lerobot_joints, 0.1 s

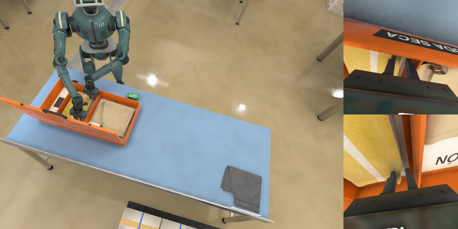R joints 78 8 -116 31 -92 53 -120, 683 -202 41, 33 -17 -93, 46 89 0, 26. L joints 79 -5 -110 66 80 -63 50, 472 -92 40, 13 -6 -99, 46 89 0, 26. Torso joints 448. Base. Camera 1516 138 1599, -45 22 -87, 21 97 14
{"right_j1.pos": 78.1, "right_j2.pos": 7.6, "right_j3.pos": -116.0, "right_j4.pos": 30.7, "right_j5.pos": -92.5, "right_j6.pos": 53.2, "right_j7.pos": -120.3, "right_grip.pos": 23, "left_j1.pos": 78.9, "left_j2.pos": -5.1, "left_j3.pos": -110.0, "left_j4.pos": 66.3, "left_j5.pos": 80.4, "left_j6.pos": -63.1, "left_j7.pos": 49.6, "left_grip.pos": 24, "t1.pos": 448.2, "forward.pos": 0.0, "left.pos": 0.0, "turn_left.pos": 0.0}

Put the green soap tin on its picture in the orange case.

{"right_j1.pos": 79.5, "right_j2.pos": 8.2, "right_j3.pos": -116.0, "right_j4.pos": 32.6, "right_j5.pos": -92.6, "right_j6.pos": 54.2, "right_j7.pos": -119.5, "right_grip.pos": 23, "left_j1.pos": 79.9, "left_j2.pos": -4.6, "left_j3.pos": -109.4, "left_j4.pos": 67.7, "left_j5.pos": 80.7, "left_j6.pos": -63.9, "left_j7.pos": 50.0, "left_grip.pos": 23, "t1.pos": 448.3, "forward.pos": 0.0, "left.pos": 0.1, "turn_left.pos": 0.0}
